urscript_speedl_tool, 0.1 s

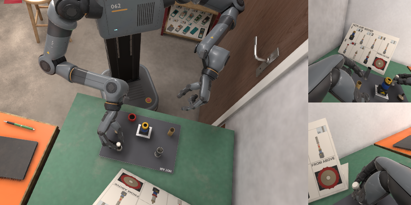R -69 787 184, 48 61 -63, -80 2 -60, 13, tips 17 30 124, 25 59 125, 6 59 124, -13 53 121. L 184 696 337, -76 61 -23, -29 1 96, 24, tips 17 -18 124, 26 -74 125, 6 -44 75, -13 -40 67. Camera 864, 9 90 43, 100 -10 0

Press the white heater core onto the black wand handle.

speedl(in_tool([0.008, 0.000, -0.006, 0.00, 0.00, 0.00]), a=5) # right
rq_move(255) # right
set_thumb([0.001, -0.011, -0.001]) # right
set_index([0.000, 0.000, 0.000]) # right
set_middle([0.000, 0.000, 0.000]) # right
set_ring([0.000, 0.000, 0.000]) # right
speedl(in_tool([0.000, 0.000, 0.000, 0.00, 0.00, 0.00]), a=5) # left
rq_move(191) # left
set_thumb([0.000, 0.000, 0.000]) # left
set_index([0.000, 0.000, 0.000]) # left
set_middle([0.000, 0.000, 0.000]) # left
set_ring([0.000, 0.000, 0.000]) # left
